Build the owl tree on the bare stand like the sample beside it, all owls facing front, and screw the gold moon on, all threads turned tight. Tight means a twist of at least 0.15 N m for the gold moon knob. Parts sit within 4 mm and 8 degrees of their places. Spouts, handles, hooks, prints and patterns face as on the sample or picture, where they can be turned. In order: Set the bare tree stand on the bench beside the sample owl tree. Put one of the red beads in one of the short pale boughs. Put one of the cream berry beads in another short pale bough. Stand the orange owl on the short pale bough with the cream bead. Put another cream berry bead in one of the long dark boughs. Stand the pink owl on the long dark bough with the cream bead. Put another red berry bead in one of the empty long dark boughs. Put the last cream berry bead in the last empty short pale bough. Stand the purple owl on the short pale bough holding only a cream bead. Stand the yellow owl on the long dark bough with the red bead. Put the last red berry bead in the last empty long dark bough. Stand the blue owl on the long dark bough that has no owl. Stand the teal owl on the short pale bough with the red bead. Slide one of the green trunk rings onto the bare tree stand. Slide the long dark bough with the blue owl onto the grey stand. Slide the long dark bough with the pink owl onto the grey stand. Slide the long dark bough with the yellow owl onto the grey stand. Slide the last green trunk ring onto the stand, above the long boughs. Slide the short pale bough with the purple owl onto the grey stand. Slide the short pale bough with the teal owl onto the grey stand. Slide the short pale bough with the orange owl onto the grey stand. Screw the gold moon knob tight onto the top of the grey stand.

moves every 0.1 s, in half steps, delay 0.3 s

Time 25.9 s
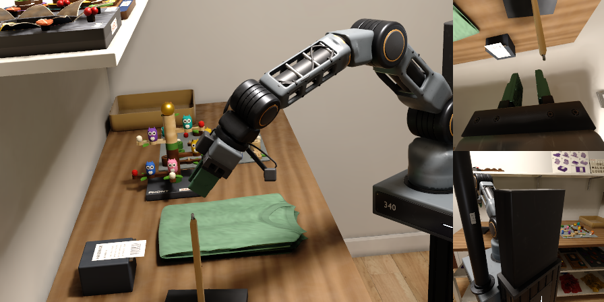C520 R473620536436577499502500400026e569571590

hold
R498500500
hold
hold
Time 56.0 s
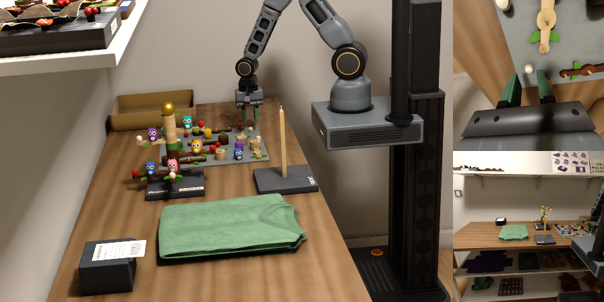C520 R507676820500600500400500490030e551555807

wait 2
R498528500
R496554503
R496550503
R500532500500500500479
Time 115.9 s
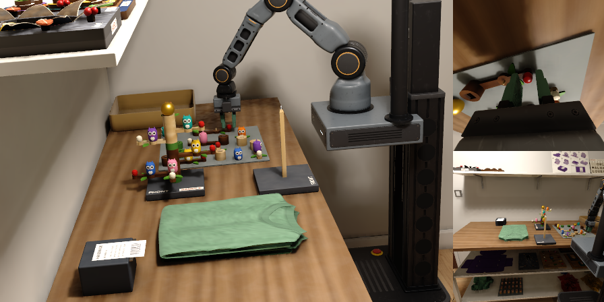C520 R487678823500600500600500497027e541563809

R511490382500488500500
R513496380500486498500
R513500380498484498500
R511504382498484500500
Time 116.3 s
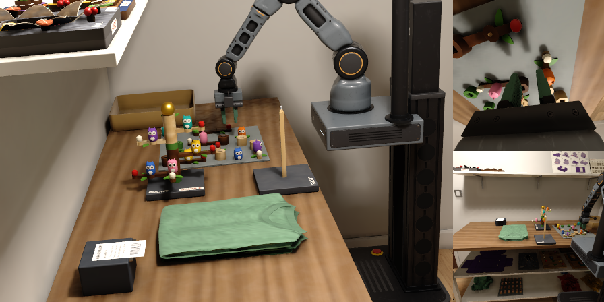C520 R489672800500600501600500505038e545558798

R511506382500486500500
R510508378500488500500
R509508384498488500500
R510506409
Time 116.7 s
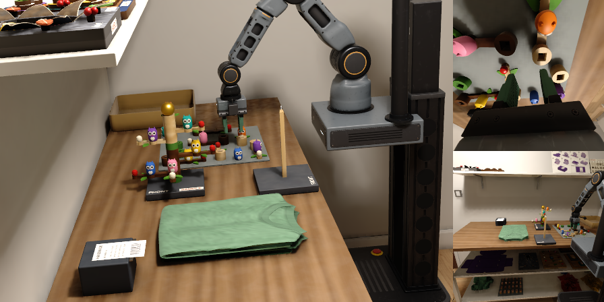C520 R492672777500600501599500515040e546558789

R507504438498496500500
R502502469
R500502490
hold
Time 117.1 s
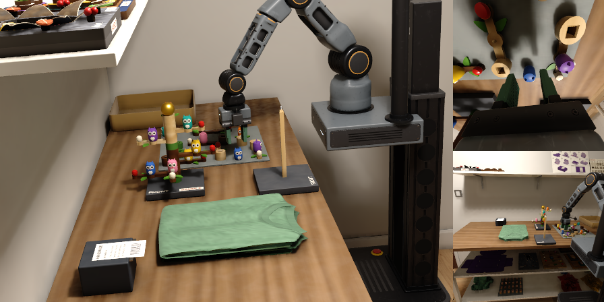C520 R494673753500600500598500522040e546560776

R500500500500498498500
hold
R498500500500500500500
hold
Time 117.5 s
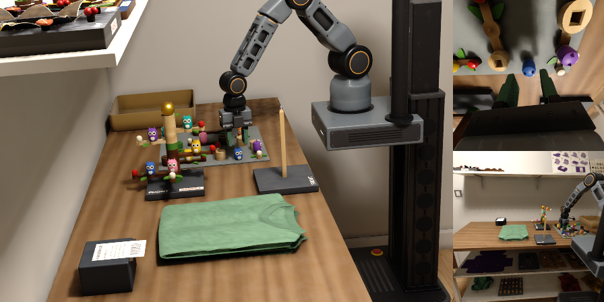C520 R494673752500600500597500523040e546561775

hold
R500526502
R501550504
R501548504500502500500
R502530502500502500477
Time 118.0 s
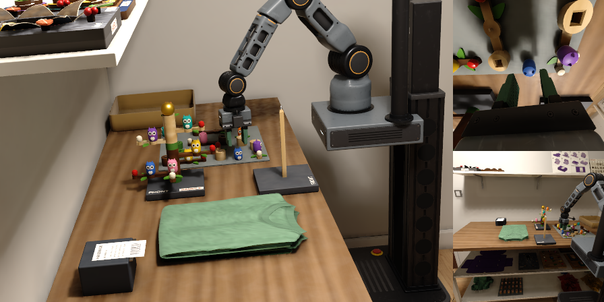C520 R494673752500600500597500523040e546561775

R502514500
R500506500
hold
R500500500
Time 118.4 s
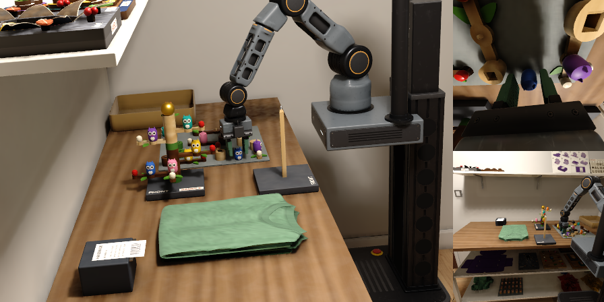C520 R494683753500600500598500522040e541566774

hold
hold
hold
R494480521500526500500
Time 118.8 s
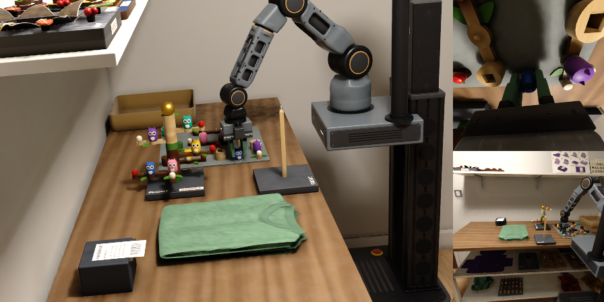C520 R494683753500600500598500522026e541566773

R488460547500556500500
R486462566500578500500
R483476574500588500500
R481486575500594500500
R482488568500594500500
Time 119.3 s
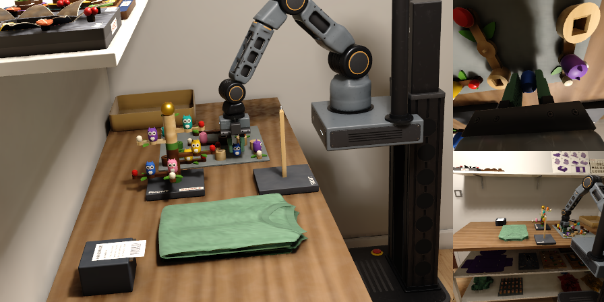C520 R493678759500600500600500494026e543562779

R483490564502594500500
R485490564502594500500
R485492562500594500500
R485494560500596500500
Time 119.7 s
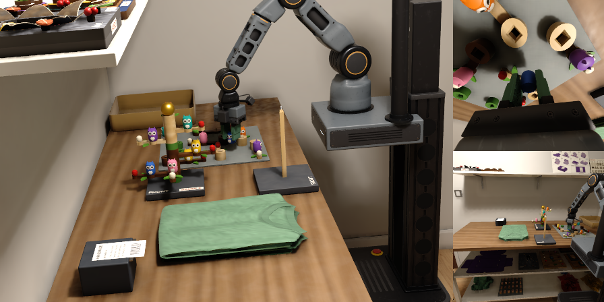C520 R489675775500600500571500430026e543560787

R483498560500596500500
R483500560500594500500
R485500560500594500500
R483500562500594500500
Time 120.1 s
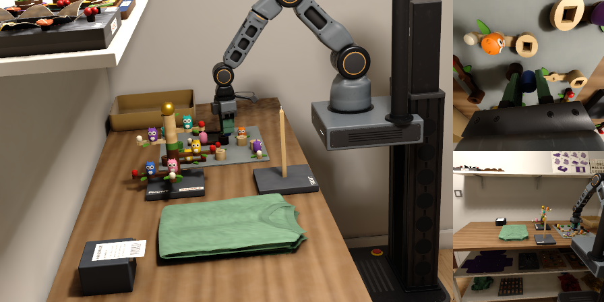C520 R485673788500600500507500400026e542561793

R482502566500594500500
R480506571500596500500
R478508577500596500500
R476506580500590500500
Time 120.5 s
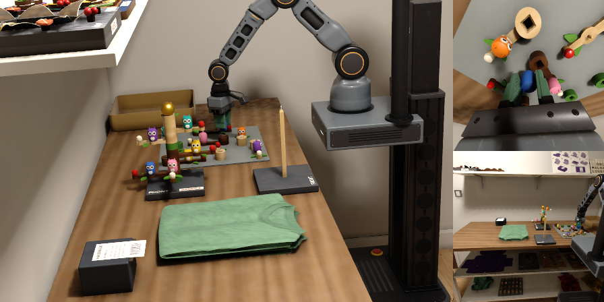C520 R481673802500600500440500420026e540563800

R480504571500570500500
R485504554502548500500
R491502530502524500500
R498500509500508500500
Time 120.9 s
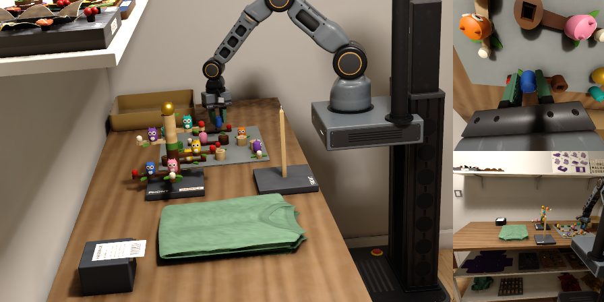C520 R476675819500600499403500477026e537567808

hold
hold
R498500500
hold
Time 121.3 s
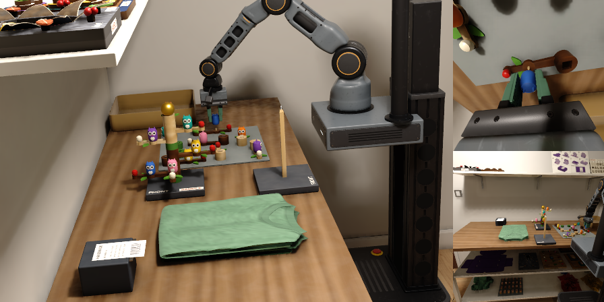C520 R475675824500600500400500493026e536568810

R500500500
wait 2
R500512498
R500524498
R500526500
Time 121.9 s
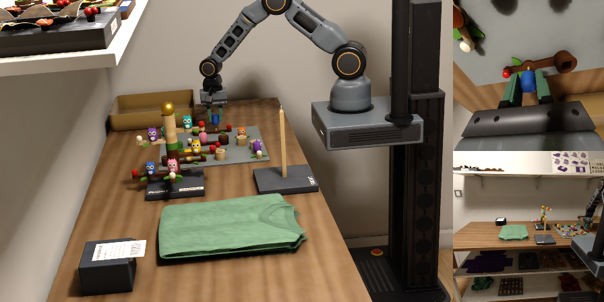C520 R475675824500600500400500493026e536568810

R500520500
R500518500
R500520500
R500520500
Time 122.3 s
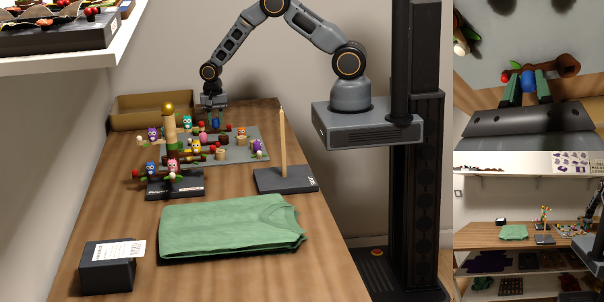C520 R475679824500600500400500493026e534571810

R500520500
hold
hold
hold
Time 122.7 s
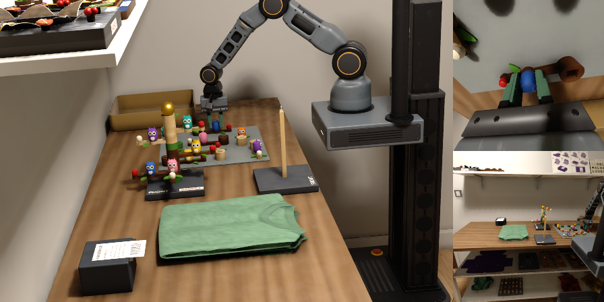C520 R475681824500600500400500493026e533572810

R500510500
R502502500500500500511
R502500500
hold
hold
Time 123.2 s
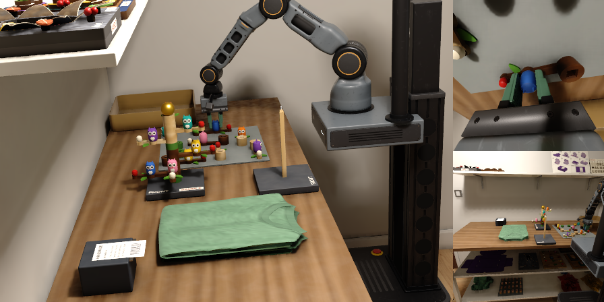C520 R475681824500600500400500493026e533572810

hold
R500498500
hold
hold
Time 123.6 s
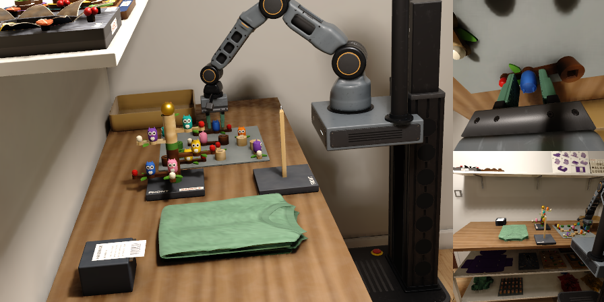C520 R475681824500600500400500493037e534571810

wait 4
R496462501
R484428501502498500500
R447430502508488501500
R407454505516476501503
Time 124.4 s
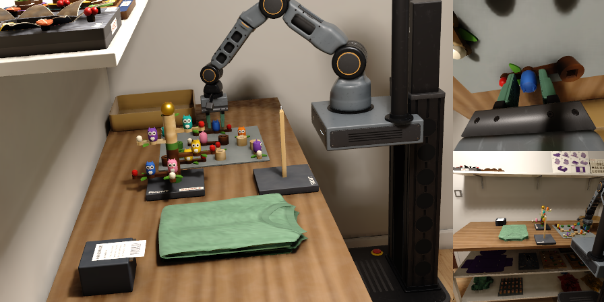C520 R475680824500600500400500493037e535570810

R382488509527462505500
R376512509536452510500
R369524508539448515500
R374526509536450518500
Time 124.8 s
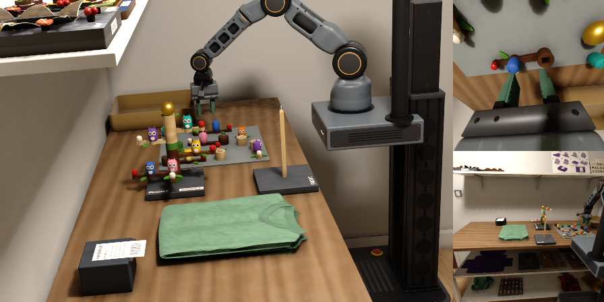C520 R460667825498600509402500481037e530574807

R404520507525464514500
R438512503514480510500
R470506501
hold
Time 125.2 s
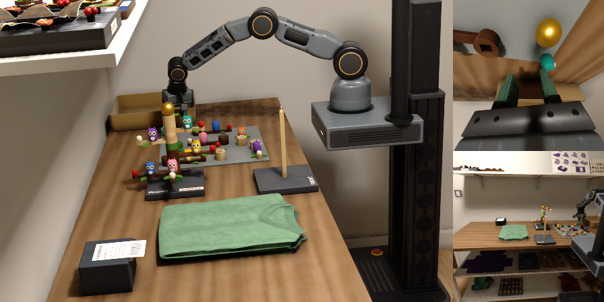C520 R433672827481593531415501447040e520593803

R500502500500498502500
hold
R500500500
hold
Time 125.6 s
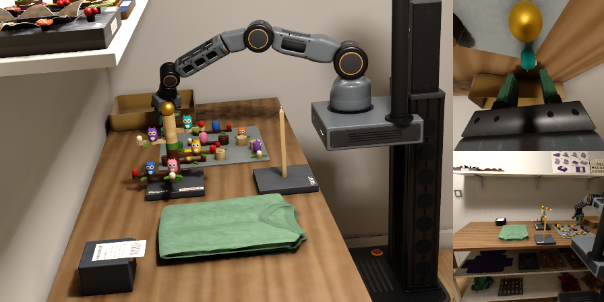C520 R428673827477591533419500442040e518597803

hold
R496524499500504500500
R493548497500506500500
R496548499
R498530500500502500477
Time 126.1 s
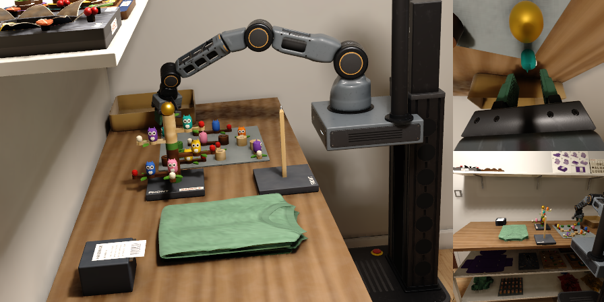C520 R428673827476591533419500442040e518598803

R500516500
hold
R500502500
hold
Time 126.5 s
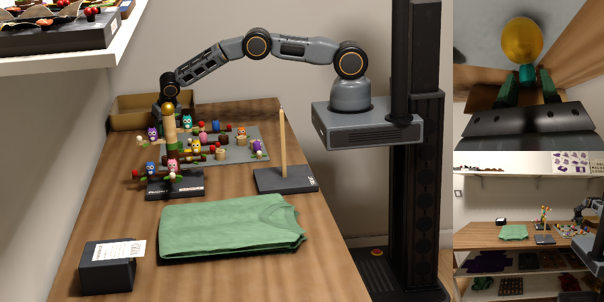C520 R427682826477591534417500444040e516604803

hold
hold
hold
R501466496500476500500
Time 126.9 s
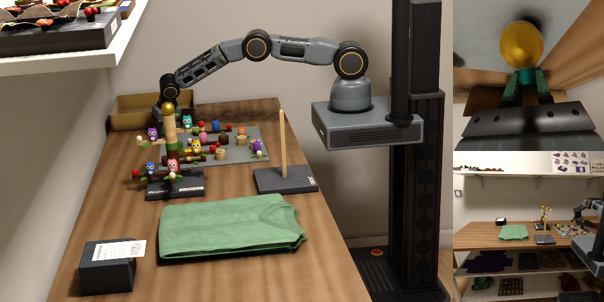C520 R427682826477591534417500444026e516604803

R503436485500450500500
R514430463500430500500
R524452441500418500500
R528478432500418500500
R529496434500422500500
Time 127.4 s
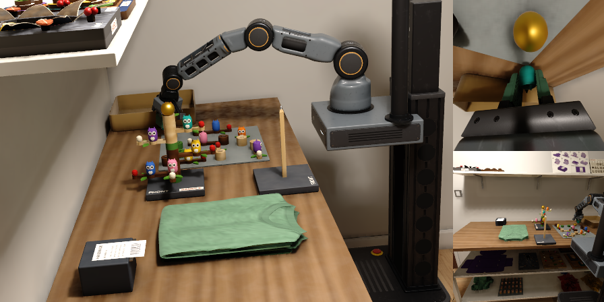C520 R428672822467591525440500420026e521590803

R526504440500428498500
R524504445500430498500
R525504447498430500500
R525504447498428500500
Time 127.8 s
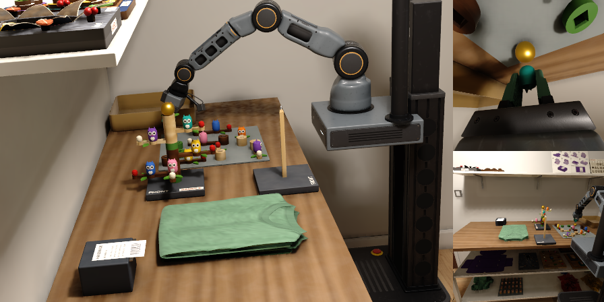C520 R434670808459591503494501400026e526579801

R530506444500422500500
R536506443500416500500
R542506443500414500500
R547504447500412500500
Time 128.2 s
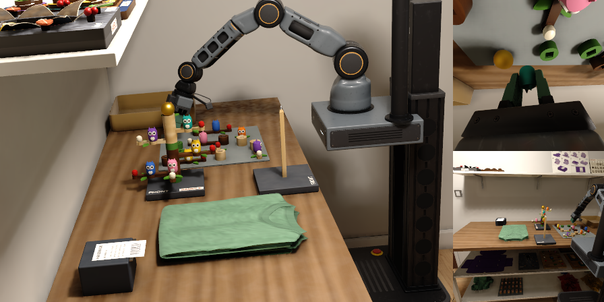C520 R440671796464591481547500412026e528577801

R554506449500410500500
R560506452500410500500
R567506455500410500500
R571506454500410500500
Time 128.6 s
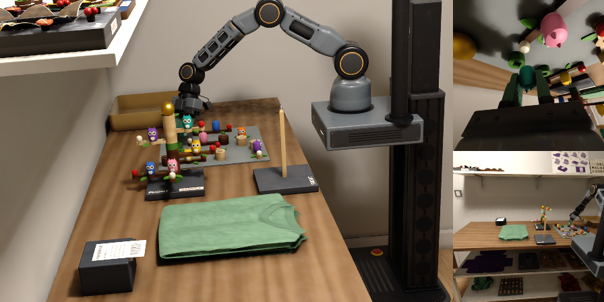C520 R451672784484591463592500460026e528577800

R579508453500410500500
R582508450500414500500
R569506457500434500500
R549504469500458500500
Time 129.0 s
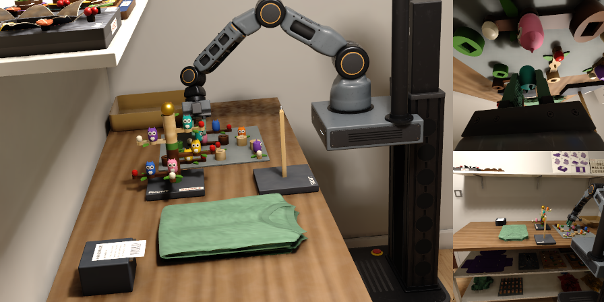C520 R464673776507591460598500518026e528576797

R526502485500480500500
hold
hold
R500500502500500500500
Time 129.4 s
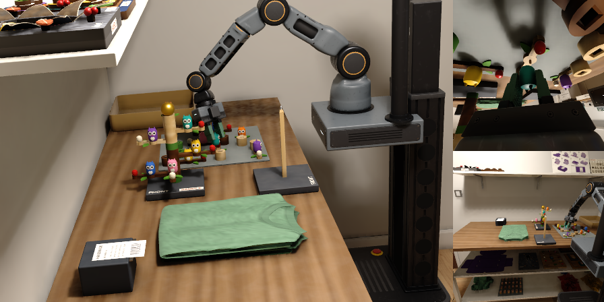C520 R478674767524591467581500559026e530573790

hold
R500500500
hold
hold
R504512499500498500500
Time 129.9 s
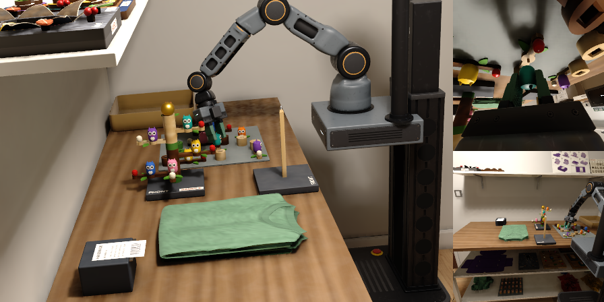C520 R478674767524591467581500559026e530573790

R508522501
R506522499500498500500
R502518500
R500518500
R500520500
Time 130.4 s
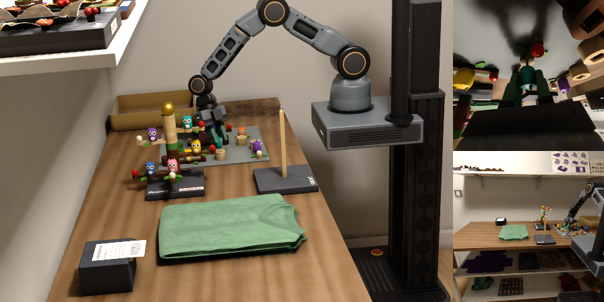C520 R479678767524591468580500560026e529575790

R500520500
R500518500
hold
hold
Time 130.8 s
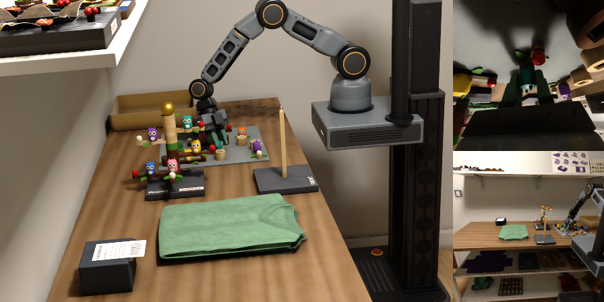C520 R480680767525591467579500561027e528576790

hold
R500508500
R500502500500500500511
R500500500
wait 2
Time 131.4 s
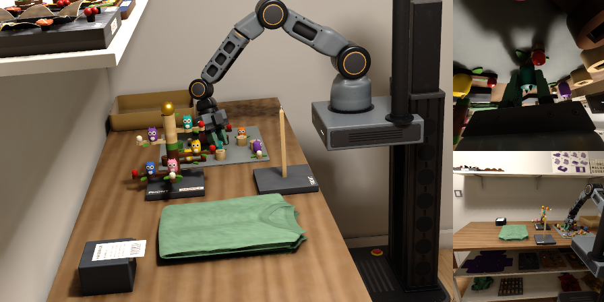C520 R479680767524591467579500561026e528576790

hold
hold
hold
hold
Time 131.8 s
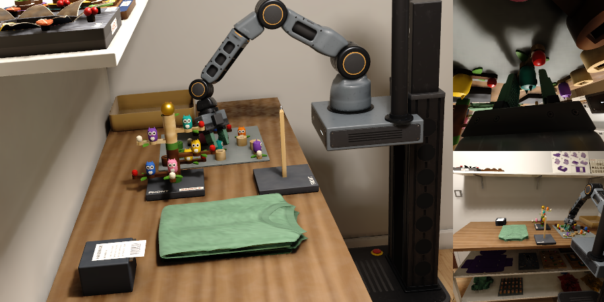C520 R479680767524591467579500561037e528576790

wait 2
R490464510495512495500
R473432517488526492500
R443432508478546490500
R413452494469564485508
R390488486463570488500
R383516485462568495500
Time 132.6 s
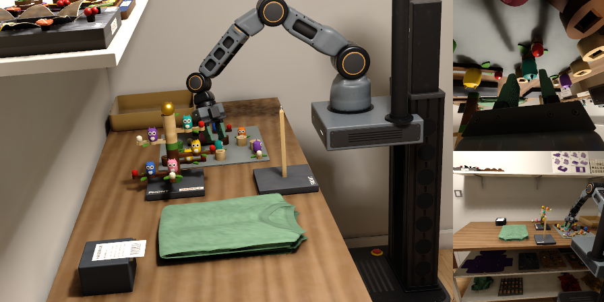C520 R477673769524589461585500553037e530574792

R403526491471552497500
R431520500484532499500
R464510503492514501500
hold
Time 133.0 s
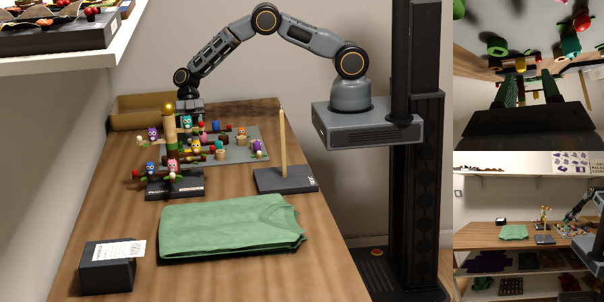C520 R455669767504574433600500506045e523584798

hold
hold
hold
hold
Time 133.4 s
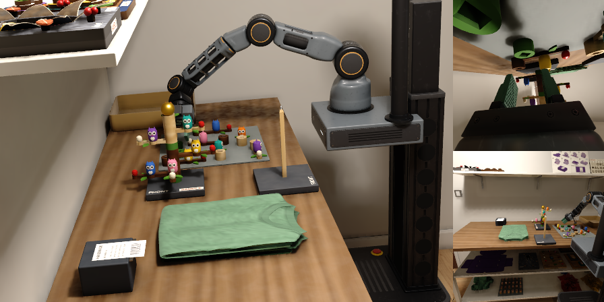C520 R445671767494569428600500492045e520591800

hold
R499530496500504500500
R499556494500506500500
R499554494
R500536498500502500480
R500520500500500500500
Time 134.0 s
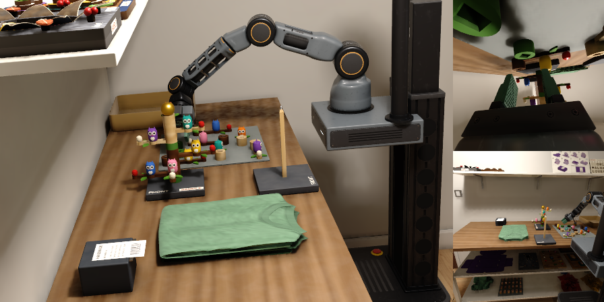C520 R446676766493569428600500490045e519594799

R500510500
hold
hold
hold
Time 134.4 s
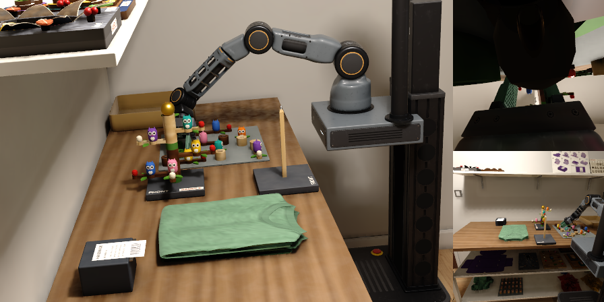C520 R445683766492569428599500489045e517598799

hold
hold
R513466494500498500500
R534434484500494500500
R566424470500488500500
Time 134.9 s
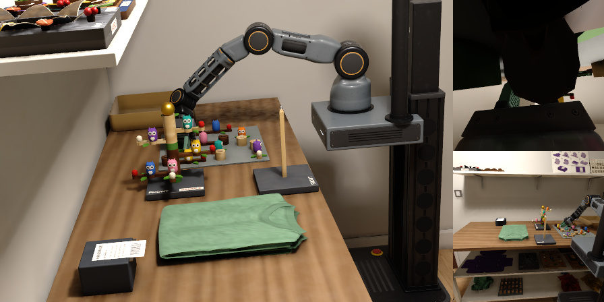C520 R445683766492569428599500489034e517598799

R590432457500484500500
R601436451500480500500
R607438450500476498500
R609440450500474498500
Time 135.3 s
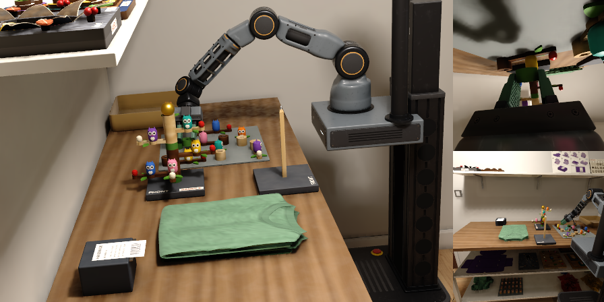C520 R458668760497569428600501497034e525580796

R608442448500472498500
R608440444500472498500
R601440441500470498500
R593440430500470500500
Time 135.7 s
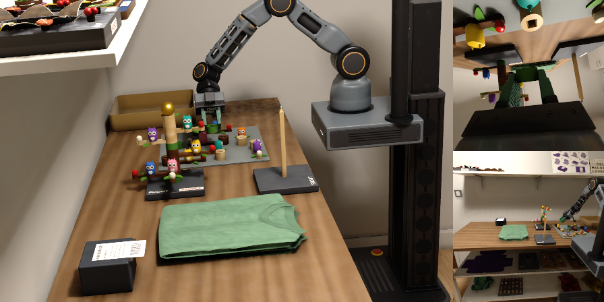C520 R482655748510569428599500515034e539564791

R585442419500470500500
R577442409500472498500
R570442404500472498500
R567442402500474498500
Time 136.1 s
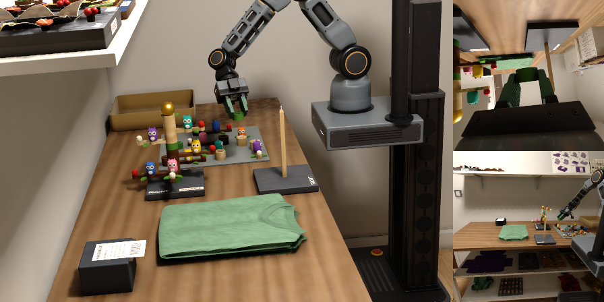C520 R502642734525569433593501536034e553554785

R568444404498476498500
R568444404498478498500
R562448407500482500500
R549470426500488500500
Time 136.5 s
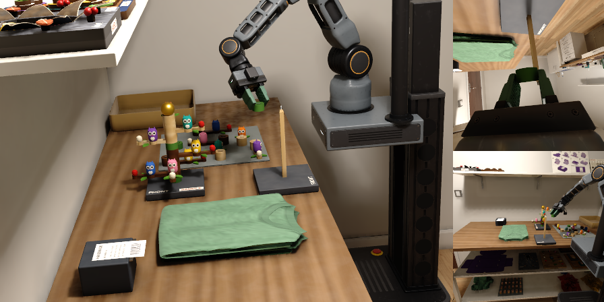C520 R517629713539569439585500553034e561551779

R532496451
R514504477498498498500
R505502493
hold
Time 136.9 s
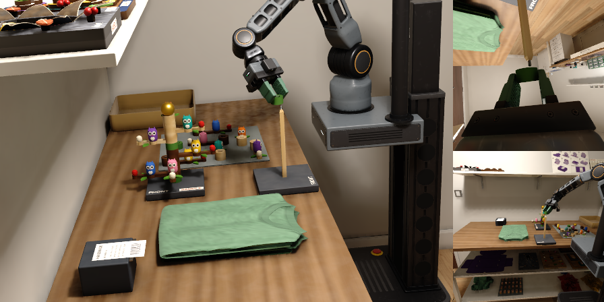C520 R528623697544569443579500561034e565551774

R500500500
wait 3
R501500508
R504500513500498500500
R504504511
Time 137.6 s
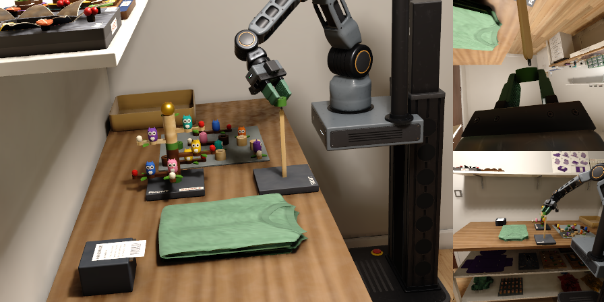C520 R529623696544569442579500561034e565551773

R501510504
R500518500
R500522500
R500524500
